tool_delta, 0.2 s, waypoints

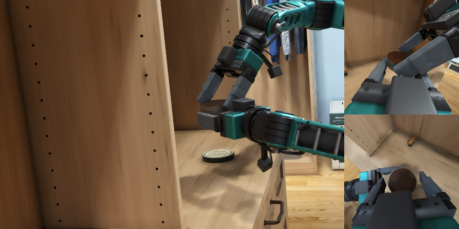R 73 238 1217, -57 75 -32, -49 0 87, 94. L 73 269 1216, -49 0 87, 87 0 49, 74. Camera 416, -2 21 98, 99 10 0

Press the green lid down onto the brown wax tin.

R513500485499500501500 L500501500500500500486
